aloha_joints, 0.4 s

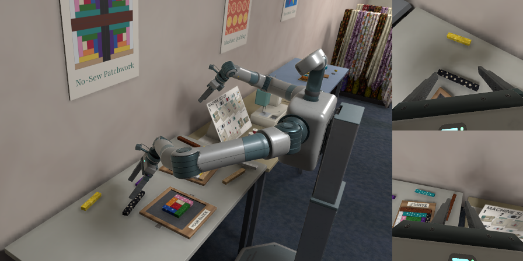R joints 77 43 -60 114 -123 97 60, 695 -238 313, 57 0 -82, -1 -100 0, 45. L joints 83 55 -103 101 -131 74 97, 688 449 92, 40 34 -85, 64 -77 0, 128. Torso joints 744. Base. Camera -167 1520 1106, 40 -79 -46, -87 -48 7
[1.457, 0.962, -1.805, 1.758, -2.290, 1.286, 1.697, 1.00, 1.340, 0.758, -1.052, 1.990, -2.149, 1.690, 1.044, 0.35, 0.744, 0.000, 0.000, 0.000]

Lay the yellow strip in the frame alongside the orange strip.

[1.449, 0.973, -1.818, 1.465, -2.225, 0.872, 1.179, 1.00, 1.339, 0.758, -1.053, 1.990, -2.150, 1.689, 1.044, 0.35, 0.745, 0.000, 0.000, 0.000]
